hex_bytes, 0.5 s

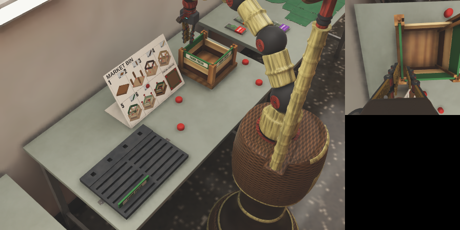R 85 1303 1709, 0 100 0, 78 0 -63, 20. Base. Camera 2306, 0 75 67, 100 0 0

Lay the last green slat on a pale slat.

3549D56BE800800800CF8800800800
